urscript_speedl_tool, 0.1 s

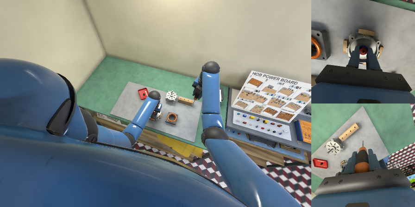R 261 671 441, 0 100 -1, 71 0 -71, 30. L -8 872 417, 0 100 0, -94 0 33, 23. Base. Head 25 60. Camera 912, 0 87 49, 100 0 0

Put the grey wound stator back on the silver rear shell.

speedl(in_tool([0.000, 0.000, 0.000, 0.00, 0.00, 0.00]), a=5) # right
rq_move(189) # right
speedl(in_tool([-0.003, 0.000, 0.000, 0.00, 0.00, 0.00]), a=5) # left
rq_move(156) # left
set_base([0.000, 0.000, 0.00])
set_head([0.00, 0.00])
